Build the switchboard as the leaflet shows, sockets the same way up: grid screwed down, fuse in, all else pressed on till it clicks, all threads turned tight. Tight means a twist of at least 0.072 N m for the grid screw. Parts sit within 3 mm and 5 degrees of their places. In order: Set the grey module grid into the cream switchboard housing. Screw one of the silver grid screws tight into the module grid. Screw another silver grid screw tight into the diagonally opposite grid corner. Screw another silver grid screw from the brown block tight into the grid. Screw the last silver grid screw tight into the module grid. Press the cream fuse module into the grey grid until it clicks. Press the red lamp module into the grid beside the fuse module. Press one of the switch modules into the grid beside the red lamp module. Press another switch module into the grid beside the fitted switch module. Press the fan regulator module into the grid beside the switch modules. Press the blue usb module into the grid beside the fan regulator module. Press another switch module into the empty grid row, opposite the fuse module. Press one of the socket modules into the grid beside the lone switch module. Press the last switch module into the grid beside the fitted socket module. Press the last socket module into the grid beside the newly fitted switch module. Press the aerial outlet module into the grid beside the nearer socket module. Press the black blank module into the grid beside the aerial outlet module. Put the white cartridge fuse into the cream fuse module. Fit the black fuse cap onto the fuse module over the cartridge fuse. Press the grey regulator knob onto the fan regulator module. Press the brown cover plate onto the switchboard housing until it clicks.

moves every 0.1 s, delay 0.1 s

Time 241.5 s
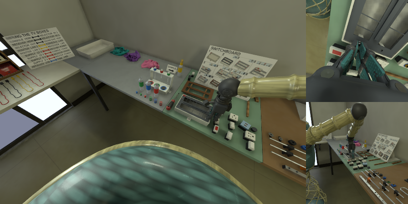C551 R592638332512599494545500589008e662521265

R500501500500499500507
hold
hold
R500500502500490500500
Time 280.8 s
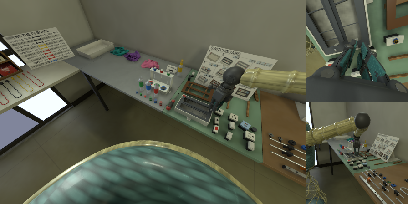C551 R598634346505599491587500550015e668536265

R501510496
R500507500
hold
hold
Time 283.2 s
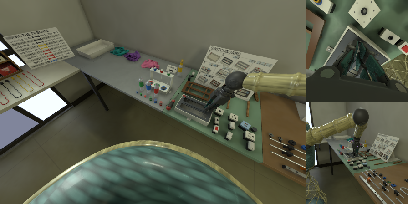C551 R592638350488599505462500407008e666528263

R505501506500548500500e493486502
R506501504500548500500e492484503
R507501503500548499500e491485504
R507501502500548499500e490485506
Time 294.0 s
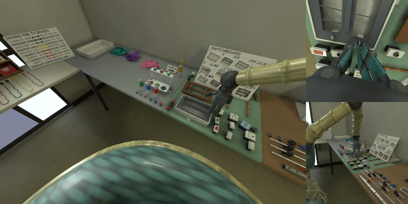C551 R600638345511599492560500580015e646504274

R503499507500454500500e510510495
R502499508500446500500e512512493
R500499508500446500500e512512493
R498499509500446500500e512512493
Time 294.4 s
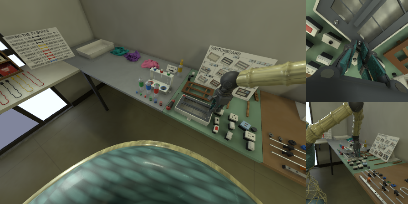C551 R601637349514599501490501600015e651508272

R497500508500447500500e512512492
R496500507500449500500e511512492
R495500506500450500500e512513492
R494500505500451500500e512513492
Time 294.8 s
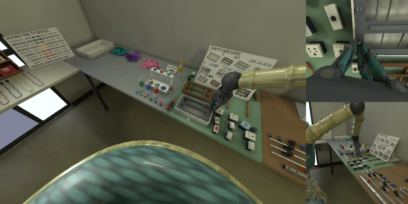C551 R599637352509599509424501565015e656513268

R493500504500452500500e511513492
R492500502500452500500e511514492
R492500501500452501500e511515492
R492500500500453501500e510514493
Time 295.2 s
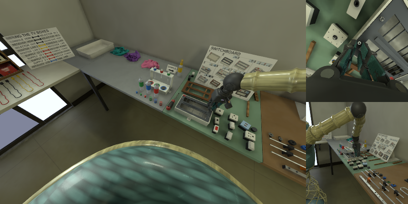C551 R596637353501599513400501498015e661519265

R492500499500453500500e509514495
R493500497500452500500e508514496
R494500496499452500500e509515496
R494500495500452500500e508516497
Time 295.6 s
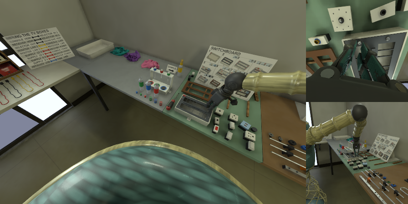C551 R593637352492599509426500433015e665525263

R495500494500453500500e507515498
R496499493500453501500e506513498
R497500492499452501500e505512500
R499500492500452500500e504512501
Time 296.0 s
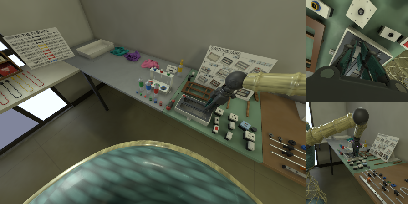C551 R592637349488599501487499401015e667531263

R500500493500451500500e503510503
R501500493500450500500e501508504
R503500493499449500500e501506504
R505500493499448500500e501507504
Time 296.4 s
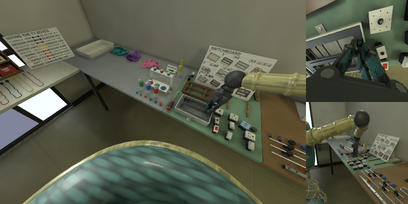C551 R592637345490599492558499418015e668534264

R506500495500447500500e500506505
R507501495500446500500e500505504
R507500497500446500500e499504505
R507500499499446500500e499503505
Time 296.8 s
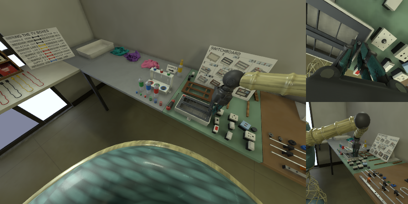C551 R595637344499599487599499485015e668537265

R508500501499446500500e499504505
R508501502500446500500e500503502
R506500502500461500500e500501501
R502500501
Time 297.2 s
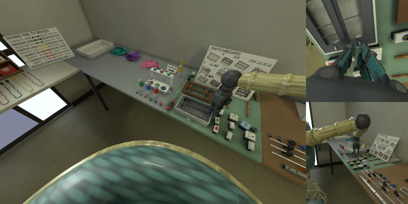C551 R599638344508599488584500554015e668538266

R500500501500497500500
hold
R499500500500500500485
hold
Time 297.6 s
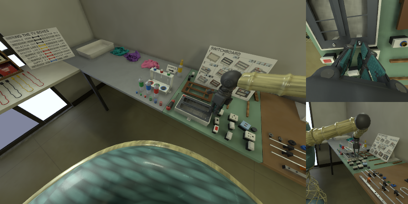C551 R599638344508599489583500556014e668538266

hold
hold
R499500500500501500500
R497500499500516500500
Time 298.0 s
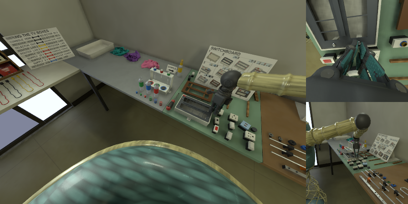C551 R599638344508599489583500556008e668538266

R494500497500538500500e500499499
R492500498500551500500e500500498
R491500499500554500500e500500498
R491500501500554499500e500497498
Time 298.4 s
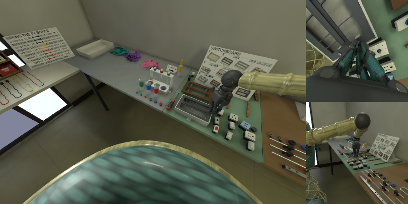C551 R596638344500599486600499493008e668537266

R491500502501555500500e501497495
R492501504501554501500e501497494
R493501505500553501500e501496495
R494501506500552501500e500494495
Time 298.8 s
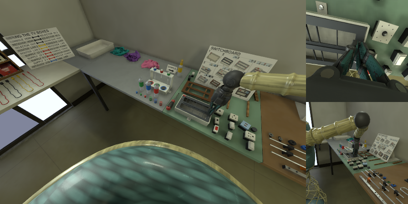C551 R593638345491599491564499424008e668535265

R495501507501551500500e500494495
R497501508501550500500e499494496
R498501508501549501500e499493496
R500500508501549501500e497490497
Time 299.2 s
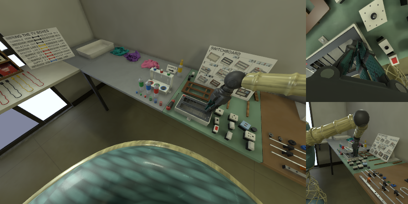C551 R592638348489599500495499400008e667531263

R501501508501548501500e497490498
R502501507501547500500e496490500
R504501507500547500500e494488502
R505501506500548500500e493487503
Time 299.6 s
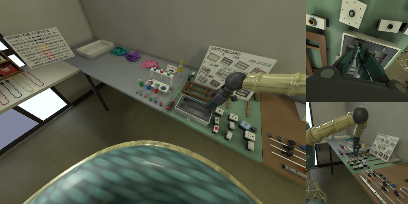C551 R593638351491599508431500428008e665527263

R506501505501548500500e491485504
R506501504501547499500e491486505
R507501502500547499500e491487506
R507501501500548500500e491487506
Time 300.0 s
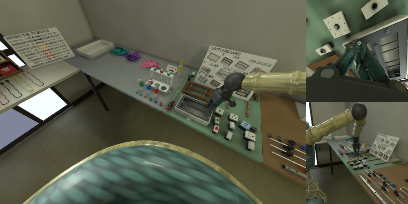C551 R596637353500599512401501489008e661520265

R508501499501548500500e491487506
R507501498501548500500e491488507
R507501497500549500500e490488508
R506501495500549500500e489488508
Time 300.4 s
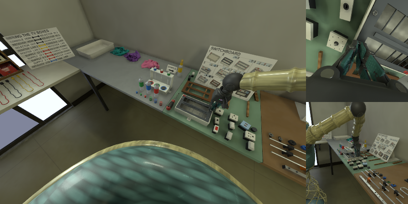C551 R599638352508599510418501557008e657515268

R505501494501550500500e489489508
R504501493501551499500e489489508
R502502492500553500500e489490509
R501502491500554500500e489490509
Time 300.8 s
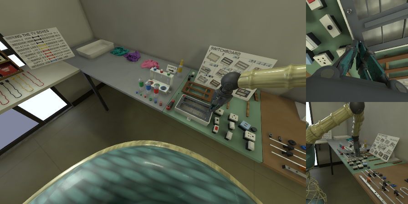C551 R601637349513599502481500598008e653510271

R499502491500554499500e488489509
R497502491499555499500e488490509
R496502493499548500500e490491507
R497502496500527500500e494495505
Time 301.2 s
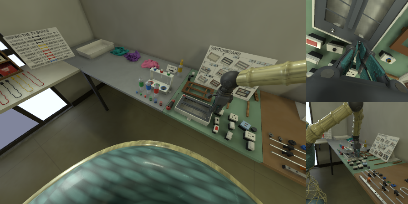C551 R600638346511599492555500584008e648506273

hold
hold
R500502500499499500510
R500502500499499500507
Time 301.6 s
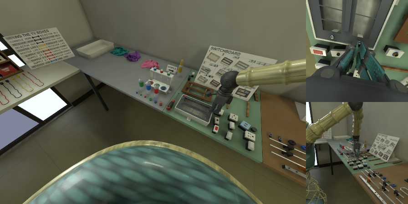C551 R600638345511599492561500579008e648505274

hold
hold
R500501500500498500500
R501500503500481500500e503504499
